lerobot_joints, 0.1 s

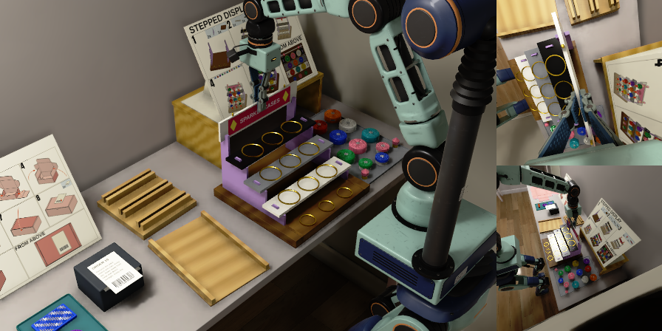R joints -4 26 -4 87 2 67 89, 556 11 247, 1 1 -100, 100 0 1, 5. Torso joints 346. Base. Camera -510 1113 1206, 56 -56 -61, -71 -70 -1
{"j1.pos": -3.8, "j2.pos": 25.8, "j3.pos": -4.0, "j4.pos": 86.8, "j5.pos": 2.3, "j6.pos": 66.9, "j7.pos": 89.4, "grip.pos": 4, "t1.pos": 346.1, "forward.pos": 0.0, "left.pos": 0.0, "turn_left.pos": 0.0}

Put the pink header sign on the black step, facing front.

{"j1.pos": -3.9, "j2.pos": 26.1, "j3.pos": -4.0, "j4.pos": 87.3, "j5.pos": 2.3, "j6.pos": 66.1, "j7.pos": 89.4, "grip.pos": 0, "t1.pos": 346.1, "forward.pos": 0.0, "left.pos": 0.0, "turn_left.pos": 0.0}
